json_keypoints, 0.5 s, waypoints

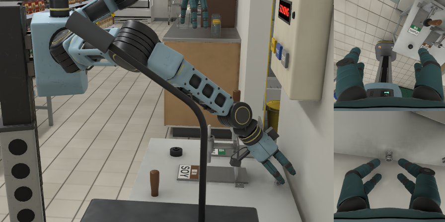R 589 -512 40, 64 -5 -76, 8 100 0, 35, tips 19 -26 131, 19 25 131, -19 26 131, -19 -26 131. L 483 -67 388, 0 0 -100, 0 -100 0, 112, tips 19 66 131, 19 -66 131, -19 -66 131, -19 66 131. Base. Camera 21 -1416 548, 25 92 -32, 96 -26 0
{"right": {"points": [511.8, -505.6, 131.6, 586.5, -539.3, 39.8, 591.2, -484.6, 39.9], "thumb": [18.5, -25.7, 131.0], "index": [18.6, 25.4, 131.0], "middle": [-18.6, 25.7, 131.0], "ring": [-18.6, -25.7, 131.0]}, "left": {"points": [482.9, -67.3, 508.0, 482.8, -132.9, 387.9, 482.8, -1.2, 388.1], "thumb": [18.6, 66.1, 131.0], "index": [18.6, -66.1, 131.0], "middle": [-18.6, -66.1, 131.0], "ring": [-18.6, 66.1, 131.0]}, "base": [0.0, 0.0, 0.000]}

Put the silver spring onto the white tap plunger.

{"right": {"points": [511.9, -505.7, 122.3, 586.9, -534.9, 30.4, 590.8, -489.4, 30.5], "thumb": [18.5, -21.7, 131.0], "index": [18.6, 21.7, 131.0], "middle": [-18.6, 22.0, 131.0], "ring": [-18.6, -22.0, 131.0]}, "left": {"points": [483.1, -67.2, 507.8, 482.9, -132.7, 387.6, 482.9, -1.0, 388.0]}, "base": [0.0, -0.1, 0.000]}
